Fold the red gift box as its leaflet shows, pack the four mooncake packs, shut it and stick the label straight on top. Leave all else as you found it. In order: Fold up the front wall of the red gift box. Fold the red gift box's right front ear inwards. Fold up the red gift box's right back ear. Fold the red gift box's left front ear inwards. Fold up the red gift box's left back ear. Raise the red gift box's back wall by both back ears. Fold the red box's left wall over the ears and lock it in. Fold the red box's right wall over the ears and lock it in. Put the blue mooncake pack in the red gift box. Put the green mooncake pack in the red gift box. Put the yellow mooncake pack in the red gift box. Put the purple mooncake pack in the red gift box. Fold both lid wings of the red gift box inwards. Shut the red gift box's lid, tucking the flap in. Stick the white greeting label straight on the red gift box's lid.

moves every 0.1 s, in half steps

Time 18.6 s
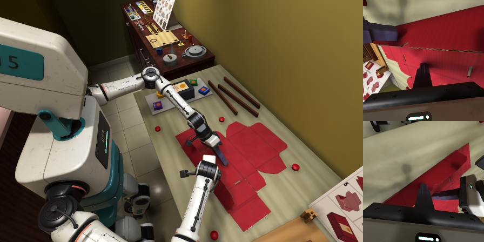C547 R507707353505590543512457589000e473642255 L527717371548580464460557572000e445637446

R548548522
R533542514
R526542511
R524540507
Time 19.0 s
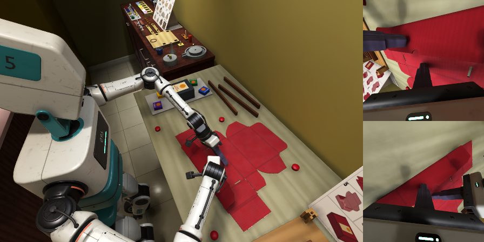C547 R510710355505590543511456589000e474645259 L527717371549579464460557572000e445638445

R522538507
hold
hold
hold
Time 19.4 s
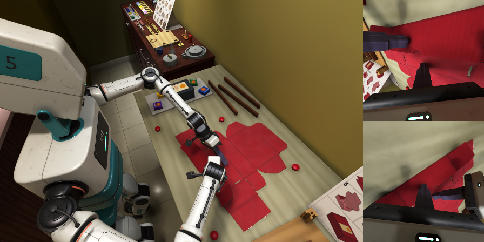C547 R510711355505590543511457589000e474645260 L527717371549579464460557572000e445638446

hold
hold
hold
hold
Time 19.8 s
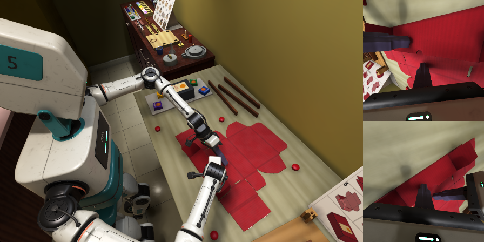C547 R511713356505590543511457590000e474646260 L527717371549579464460557572000e445638446

R487484489497506499500
R458452472496512500500e487462459
R435458460491522505500
R431480455490528507500
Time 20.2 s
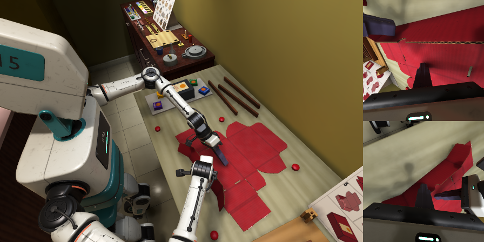C547 R501705350509592538522461589000e472640254 L527717371548580464460557572000e445638446

R443504444491516509500
R463520434494496510500
R485524438497478511500
R505518450498468510500
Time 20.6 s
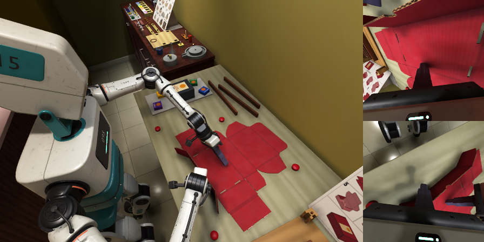C547 R495709337501594535519466592000e466640245 L527717371548580464460557572000e445637446

R515514456498464510500
R515514456498462510500
R515514456499462507500
R514514458499466507500
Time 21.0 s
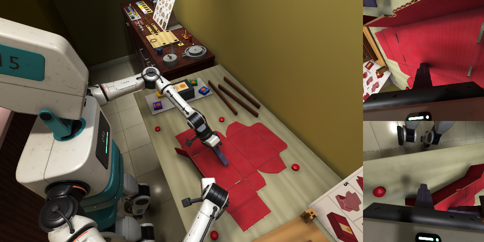C547 R497711328487594533498467594000e465642244 L527717371548580464460557572000e445637446

R509510475500478504500
hold
R502502499
hold
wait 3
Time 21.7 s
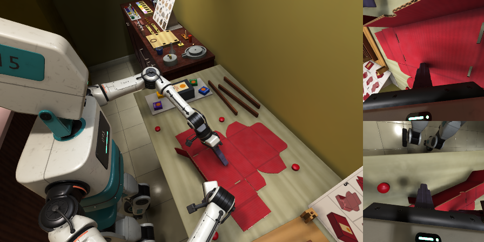C547 R498712325482593531489466594000e466642244 L527717371548580464460557572000e445637446

R503504501
hold
hold
hold
R524516485
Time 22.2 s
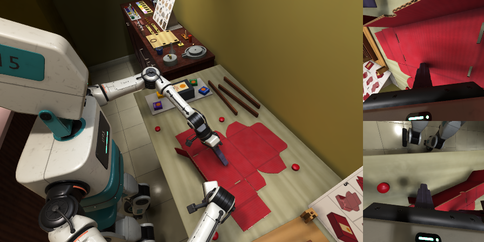C547 R498712325482593531489466594000e466642244 L527717371548580464460557572000e445637446

R549528472498500501500e509500513
R565520472
R574506481
R574502499
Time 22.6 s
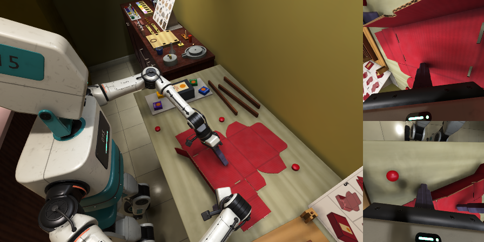C547 R511716320482593531489467594000e469643249 L527717371548580464460557572000e445637446

R571502519499500498500
R559502543
R547502563
R529502571
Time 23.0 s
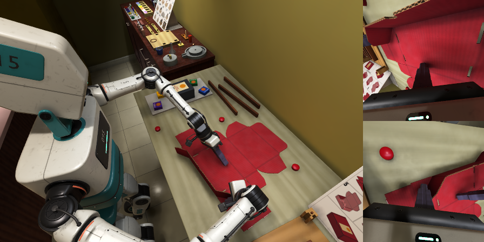C547 R523716328481593531489467594000e476644264 L527717371548580464460557572000e445637446

R508502570
R483502566e507498526
R462502561e501498506
R443502546e496498484
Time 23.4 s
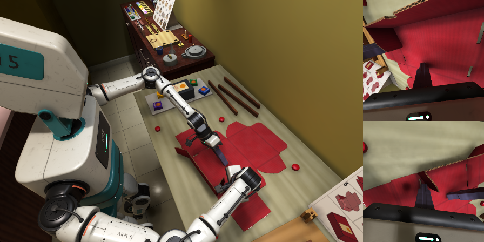C547 R522716341482594530489468594000e478644271 L527717371548580464460557572000e445637446

R435504528e494496472
R454502511e494498476
R485502501
R534502491
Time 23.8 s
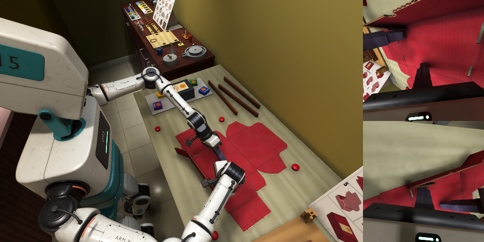C547 R511716346483594530489468594000e477644267 L527717371548580464460557572000e445637446

R579502483
R602502482499498498500
R602502484497498490500
R592498485494498480500
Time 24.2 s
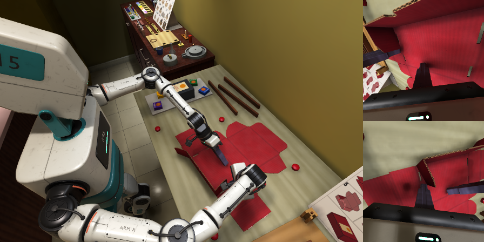C547 R530716343484594530488468594000e480644279 L527717371548580464460557572000e445637446

R580496480489496472500
R575496478487494466500
R572496482486494465500e503480501
R572500482485492467500e499482507
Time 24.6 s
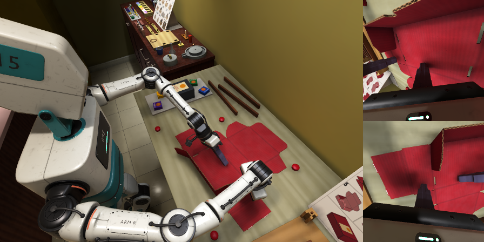C547 R546715339505598521478481596000e480641283 L527717371548580464460557572000e445637446

R572504482485492467500
R575504483483492468500
R570504488485494472500
R545502492491496482500
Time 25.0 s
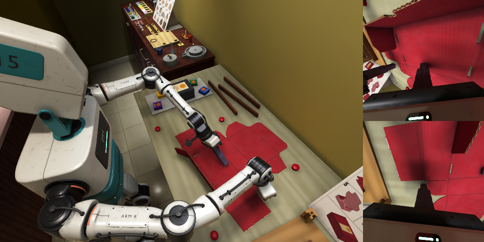C547 R561715335527596511470498595000e481640288 L527717371548580464460557572000e445637446

hold
R504502498499500498500
hold
R501504502
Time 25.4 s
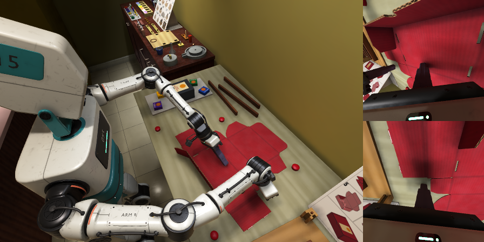C547 R563715335530595509469501595000e481640288 L527717371548580464460557572000e445637446

R500514504
R498524508
R496522509
R495512512
